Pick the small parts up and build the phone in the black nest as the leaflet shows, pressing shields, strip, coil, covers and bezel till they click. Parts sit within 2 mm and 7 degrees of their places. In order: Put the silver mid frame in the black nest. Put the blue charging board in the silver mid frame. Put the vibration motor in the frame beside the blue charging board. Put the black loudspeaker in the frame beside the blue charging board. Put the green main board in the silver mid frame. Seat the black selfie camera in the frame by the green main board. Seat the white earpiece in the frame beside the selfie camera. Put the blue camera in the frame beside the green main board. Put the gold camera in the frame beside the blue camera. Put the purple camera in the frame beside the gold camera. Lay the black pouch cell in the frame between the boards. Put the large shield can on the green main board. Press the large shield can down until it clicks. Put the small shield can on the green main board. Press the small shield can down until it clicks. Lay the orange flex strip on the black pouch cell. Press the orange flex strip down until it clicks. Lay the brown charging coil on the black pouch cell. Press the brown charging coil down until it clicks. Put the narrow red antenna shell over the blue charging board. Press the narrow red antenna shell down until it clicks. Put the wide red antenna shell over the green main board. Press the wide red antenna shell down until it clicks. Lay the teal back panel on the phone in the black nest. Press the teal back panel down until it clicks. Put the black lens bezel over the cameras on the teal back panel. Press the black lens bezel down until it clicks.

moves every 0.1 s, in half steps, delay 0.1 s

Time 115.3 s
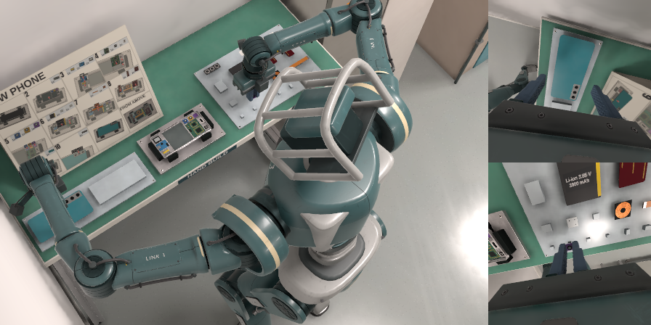C563 R517916511500600500580500560012e590856538 L395912420500600500438500579088e438851359

R398498467e391498479
R398500465
R400502465502498502500
R412504470
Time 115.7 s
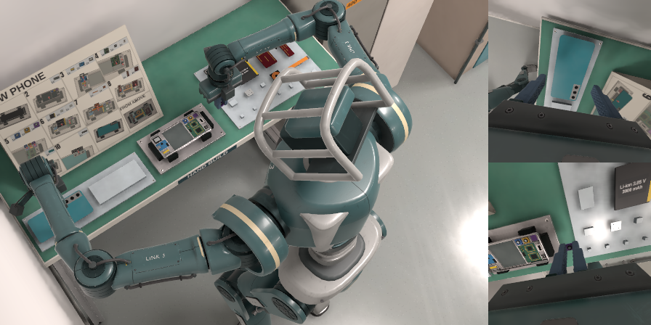C563 R495916503501600500580500561012e566856534 L395912420500600500438500579088e438851359

R424508475
R449518484
R472522492
R488518497
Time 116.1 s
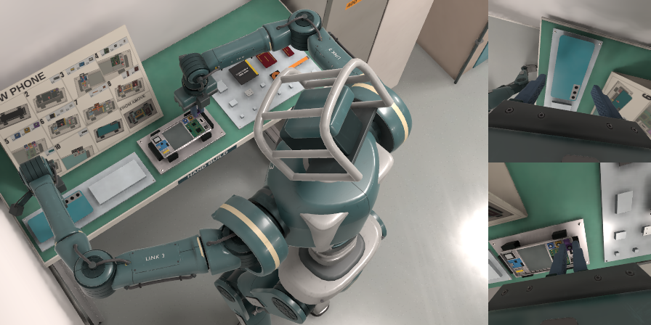C563 R481918498500600500579500561012e550857526 L395912420500600501438500579088e438851359

hold
R500502500
hold
hold
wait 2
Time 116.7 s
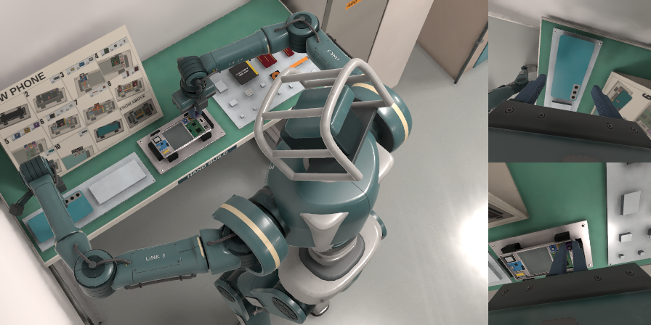C563 R480920498500600500579500561012e549859525 L395912420501600501438500579088e438851359

R500502500
R500504500
hold
R500502500
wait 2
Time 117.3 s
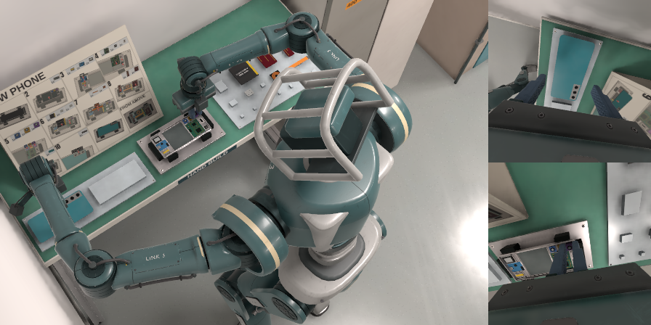C563 R480921498500600500579500561012e549859525 L395912420501600501438500579088e438851359

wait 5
R500500500500500500505
hold
hold
hold
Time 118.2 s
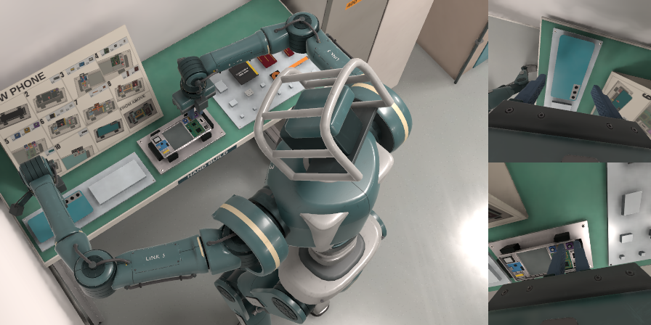C563 R480921498500600500579500561017e549859525 L395912420500600501438500579088e438851359

R500498500500500500514
R500494500
R500490500
R500488500
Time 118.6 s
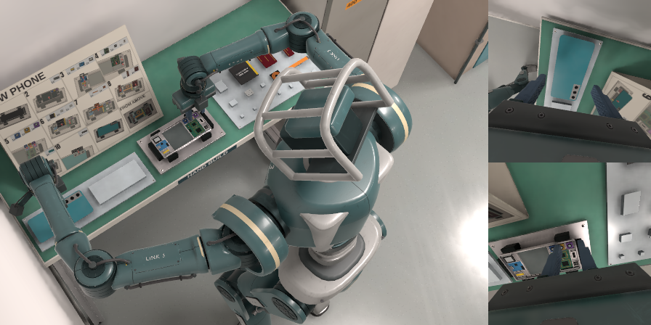C563 R480920498500600500579500561031e549859525 L395912420501600501438500579088e438851359

R500490500
hold
hold
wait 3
R504492506500500500540
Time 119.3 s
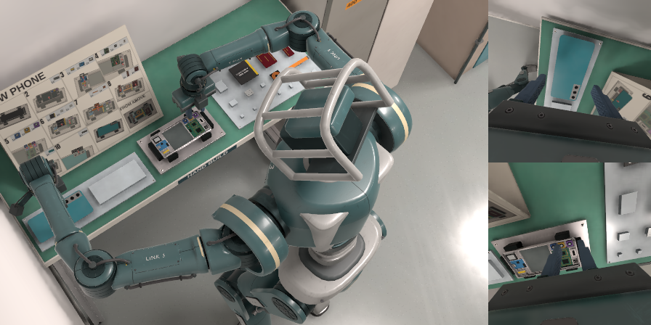C563 R480918498500600500579500561031e549858525 L395912420500600501438500579088e438851359

R511484515500500500540
R528486532500500500540
R543492551500500500535
R556496568
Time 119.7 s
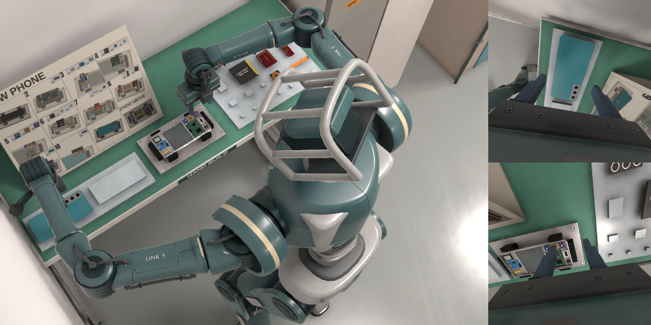C563 R484916503500600500579500561054e553857528 L395912420501600501438500579088e438851359

R563498574
R565500577
R563502578498500498500
R565504579
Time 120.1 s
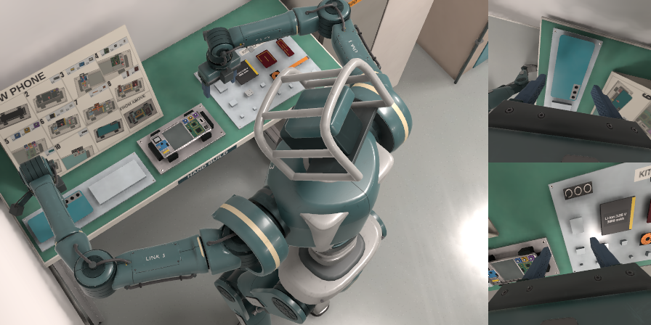C563 R498916520499600500579500561076e569856535 L395912420501600501438500579088e438851359

R563506574
R554512564
R543520551
R528528532
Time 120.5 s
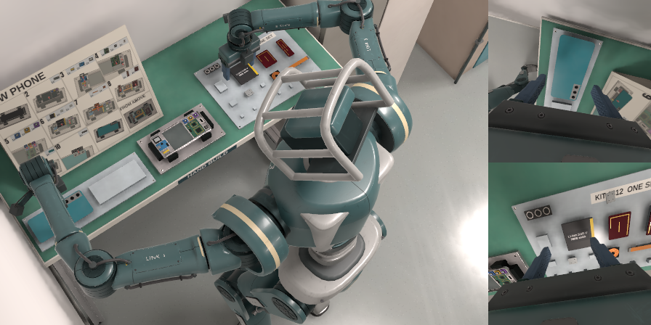C563 R510918535500600500579500561076e584856538 L395912420501600501438500579088e438851359

R511530513
R504520504
R500508500
R500502500
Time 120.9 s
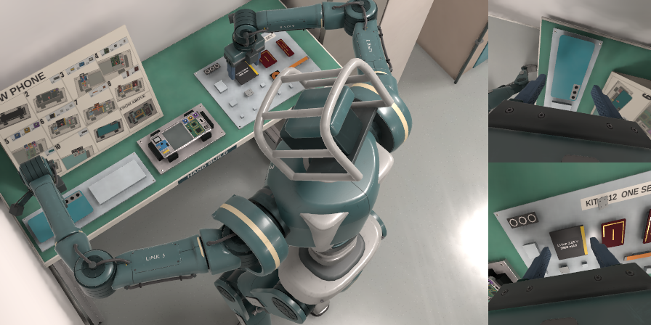C563 R513923538500600500579500561076e587858538 L395912420501600501438500579088e438851359

hold
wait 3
R500504500500500500496
R500508500
R500512500
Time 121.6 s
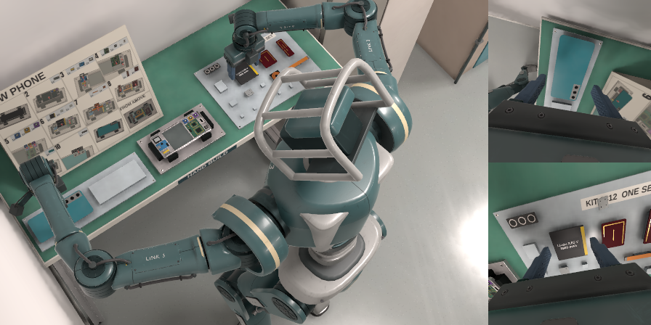C563 R513923538500600500579500561072e587858538 L395912420500600501438500579088e438851359

R500510500
R500508500
hold
hold
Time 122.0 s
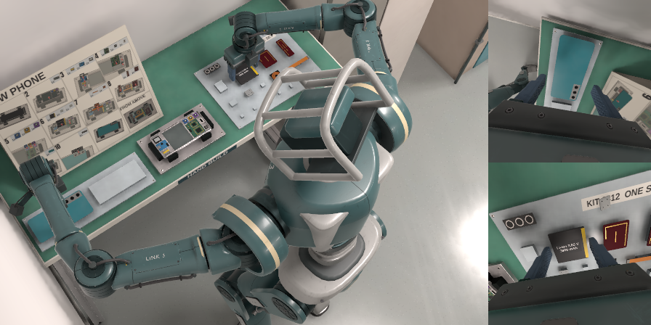C563 R513925538500600500579500561072e587859538 L395912420500600501438500579088e438851359

R500500500500500500488
hold
hold
hold
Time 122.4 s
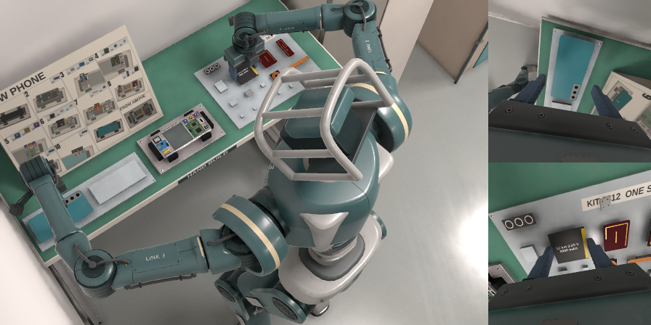C563 R513925538500600500579500561063e587859538 L395912420500600501438500579088e438851359

hold
R500500500500500500496
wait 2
R500488500
R498472498
R485460481
R469458462
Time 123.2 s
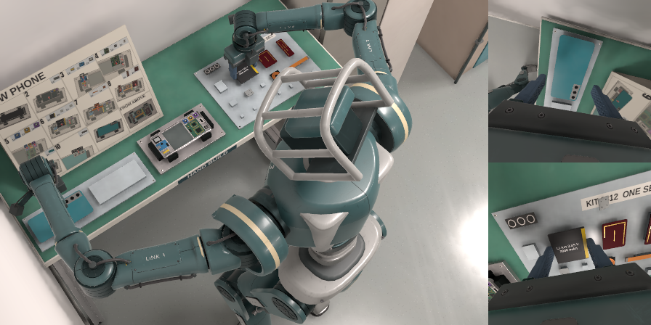C563 R513923538500600500579500561063e587858538 L395912420501600501438500579088e438851359

R452468441
R441484426e438490492
R437494420
R437498422
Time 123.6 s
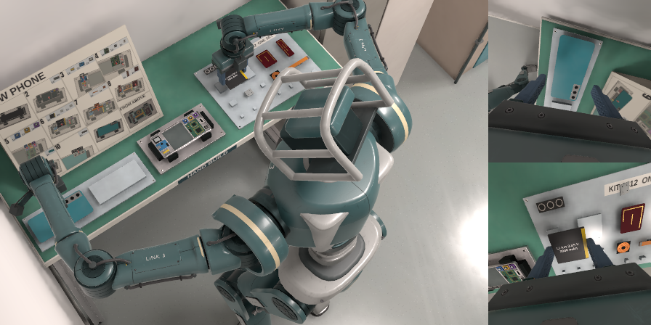C563 R503916526500600500579500561063e577855537 L395912420500600500438500579088e438852359

R437500422
R437502420
R435500417
R435500419
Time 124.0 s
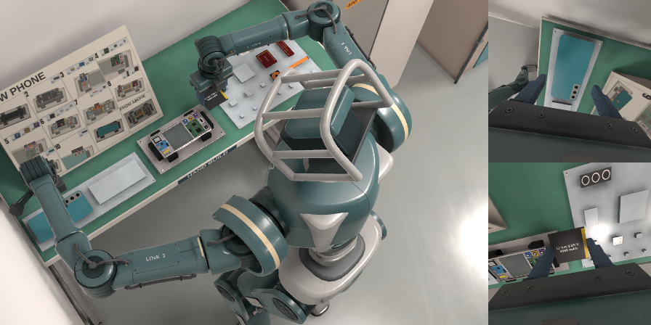C563 R490916508501600500579500561063e560856531 L395912420500600500438500579088e438852359

R437500422
R439500422
R445504430
R454510441
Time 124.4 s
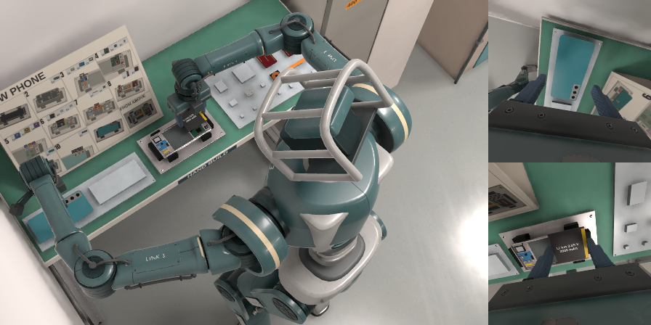C563 R476916490501600500579499561063e543857521 L395912420500600500438500579088e438852359

R471518462502500502500
R485524481
R494518494
hold
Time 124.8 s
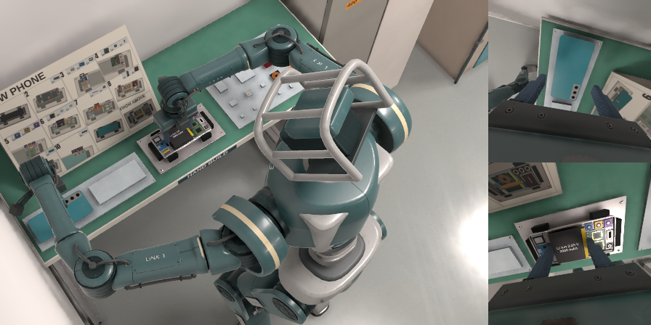C563 R469920481500600500579499561063e536859513 L395912420500600501438500579088e438852359

R500500500
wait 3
R500500500
hold
hold
R500502500
R500504500
hold
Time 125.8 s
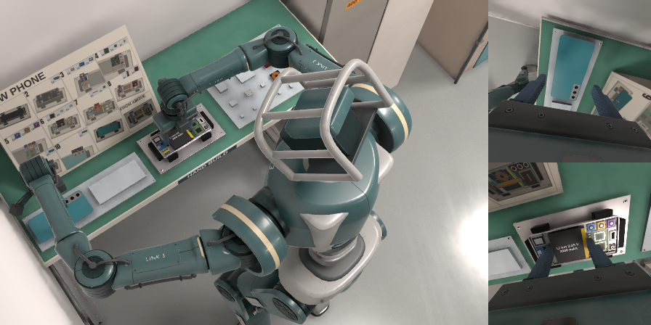C563 R468921481500600500579500561063e535860513 L395912420501600501438500579088e438852359

R500502500
hold
hold
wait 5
R500500500500500500510
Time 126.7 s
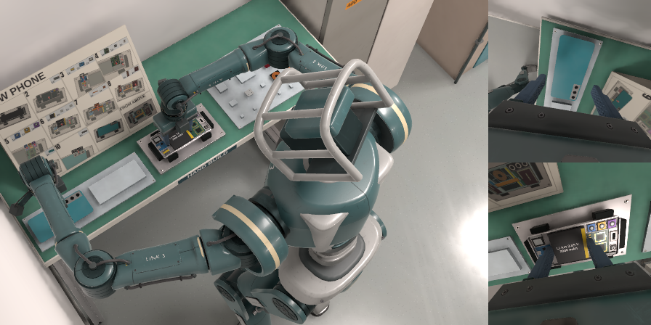C563 R468921481500600500579500561063e535860513 L395912420501600501438500579088e438852359

R500500500500500500505
hold
hold
R500498500500500500514
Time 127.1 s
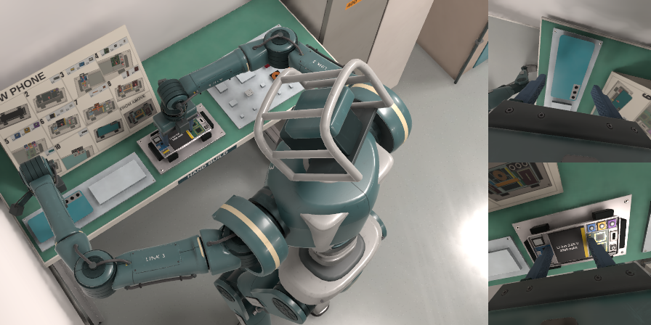C563 R468921481500600500579500561068e535860513 L395912420500600501438500579088e438852359

R500494500
R500490500
R500488500
R500490500
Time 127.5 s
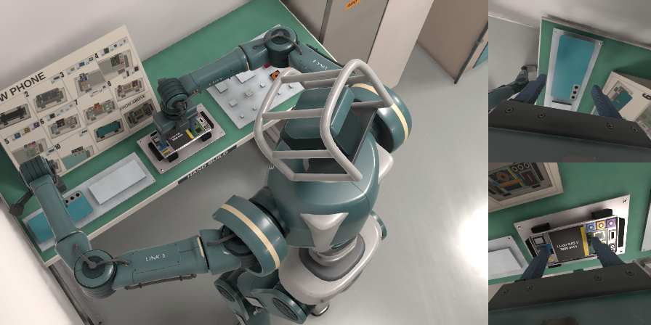C563 R468920481500600500579500561082e535859513 L395912420501600501438500579088e438852359

hold
hold
R500500500
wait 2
R506492504500500500460
R513484511500500500460
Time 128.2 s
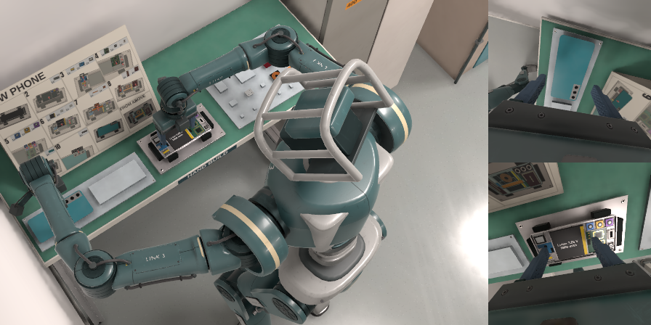C563 R468919481500600500579500561082e535859513 L395912420501600501438500579088e438852359

R532484526498500500460
R553490544498500500466
R568496557
R576498561
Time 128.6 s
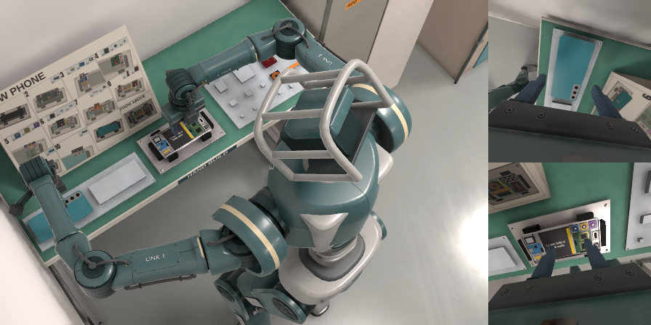C563 R475916487500600500579500561050e542857520 L395912420501600501438500579088e438852359

R580500564
R580500564
R578500563
R580502564
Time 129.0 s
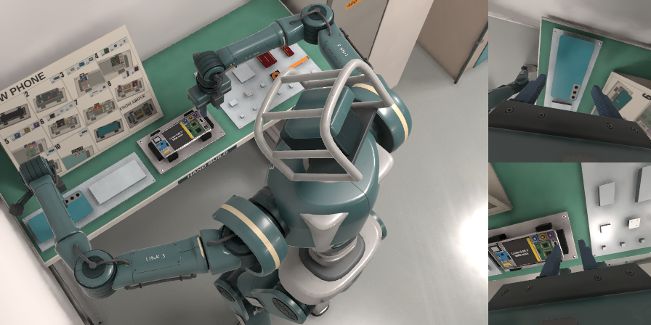C563 R492916500499600500579501561034e561856532 L395912420501600501438500579088e438852359

R580502562
R578504561
R568514555
R553524544
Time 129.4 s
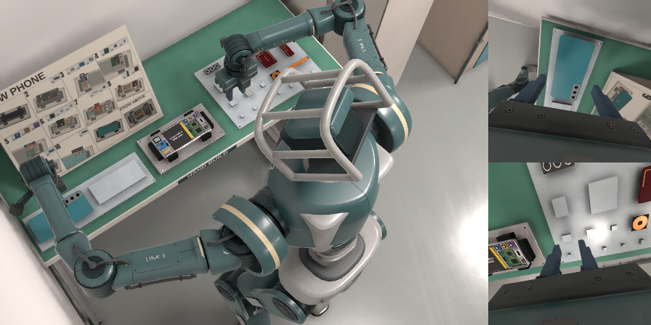C563 R510916514499600500579501561034e581856538 L395912420501600501438500579088e438852359

R532530526
R513530511
R502520502
hold
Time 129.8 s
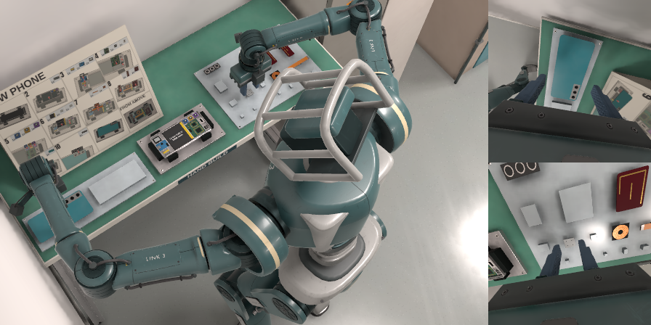C563 R518922521500600500579500561034e590858538 L395912420501600501438500579088e438852359

R500502500
hold
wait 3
R500504500500500500496
R500508500
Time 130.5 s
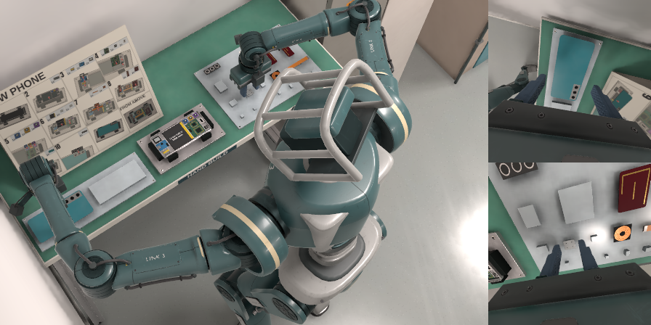C563 R518923521500600500579500561034e590858538 L395912420500600501438500579088e438852359

R500512500
R500512500
R500508500
hold
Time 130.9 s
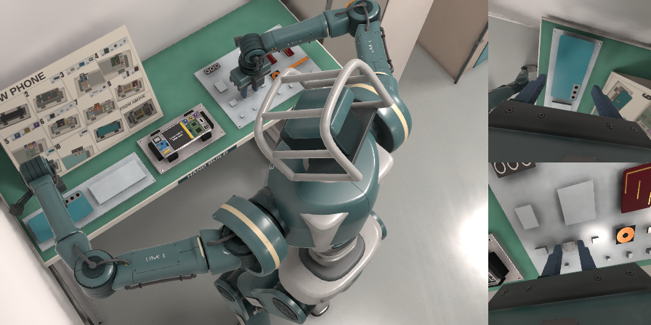C563 R518926521500600500579500561030e589859538 L395912420500600501438500579088e438852359

hold
R500500500500500500488
hold
hold
hold
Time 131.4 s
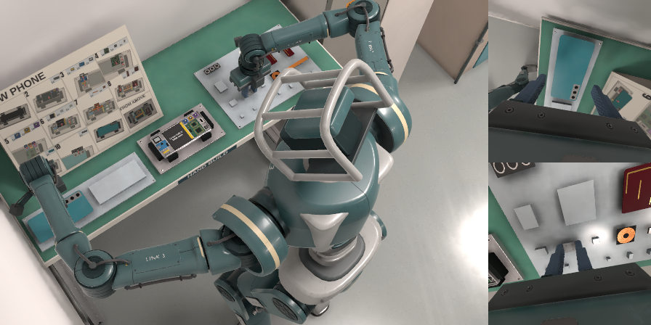C563 R517926521500600500579500561021e589859538 L395912420500600501438500579088e438852359

hold
R500500500500500500496
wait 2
R500488500
R496474498
R483460485
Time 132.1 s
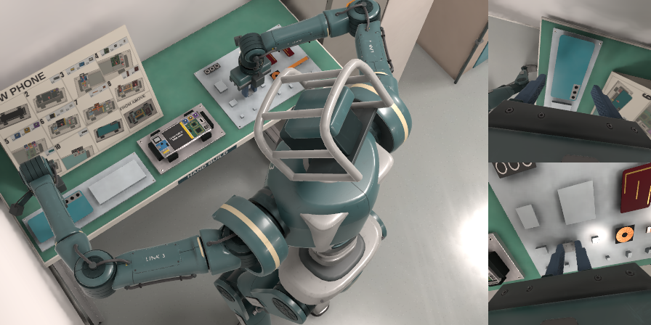C563 R517924521500600500579500561021e589859538 L395912420501600501438500579088e438852359

R468454468
R447466448e438482496
R434484435e417490488
R429494431
